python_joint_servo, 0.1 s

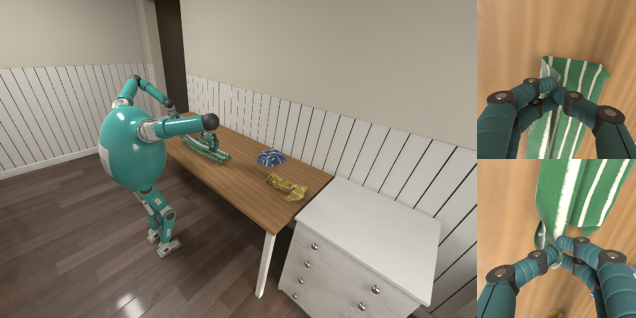R joints 99 79 -98 126 76 -63 54, 430 -253 954, 31 -2 -95, 91 31 29, 0, tips 0 -6 144, 12 7 146, -12 7 146. L joints 117 73 -121 123 -100 50 78, 440 240 956, 31 -1 -95, 95 6 31, 0, tips 0 4 143, 12 -8 146, -12 -3 143. Torso joints 487. Base. Camera -407 -1263 1666, 63 58 -52, 70 -72 5
right.servo_j([1.720, 1.381, -1.710, 2.198, 1.325, -1.101, 0.948])
right.gripper.move(0.000)
right.move_thumb(0.000, -0.006, 0.144)
right.move_index(0.012, 0.007, 0.146)
right.move_middle(-0.012, 0.007, 0.146)
left.servo_j([2.045, 1.279, -2.107, 2.154, -1.744, 0.877, 1.363])
left.gripper.move(0.000)
left.move_thumb(0.000, 0.004, 0.143)
left.move_index(0.012, -0.008, 0.146)
left.move_middle(-0.012, -0.003, 0.143)
torso.move(0.487)
base.move(0.000, 0.000, 0.000)

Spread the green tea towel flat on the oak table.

right.servo_j([1.750, 1.370, -1.686, 2.131, 1.390, -1.112, 0.868])
right.move_thumb(0.000, 0.003, 0.139)
right.move_index(0.012, 0.001, 0.143)
right.move_middle(-0.012, -0.001, 0.143)
left.servo_j([2.072, 1.271, -2.084, 2.093, -1.675, 0.896, 1.274])
left.move_thumb(0.000, -0.003, 0.139)
left.move_index(0.012, 0.000, 0.142)
left.move_middle(-0.012, -0.001, 0.142)
